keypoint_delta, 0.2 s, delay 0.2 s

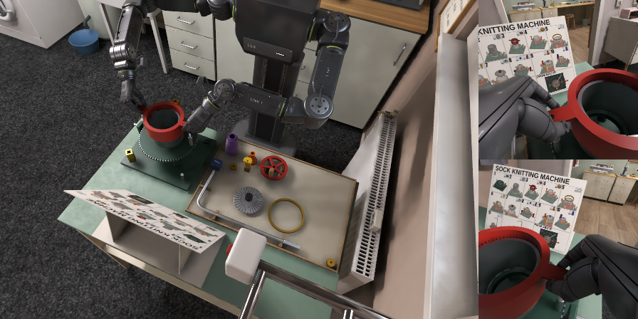R -318 779 718, 50 84 -21, -40 1 -92, 0, tips 13 30 104, 14 47 104, 5 38 52, -9 36 47, -18 35 43. L -158 778 649, -53 81 24, 39 -2 92, 1, tips 14 -29 104, 14 -47 104, 5 -38 53, -9 -36 47, -18 -35 43. Base. Camera 981, 3 83 55, 100 -4 0

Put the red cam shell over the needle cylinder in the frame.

R501510501500499500500499500t504520492i503482492m500500500r500499500l500500500 L502510500497500496500500504t505478490i504518492m500500500r500500500l500500500 B500500500
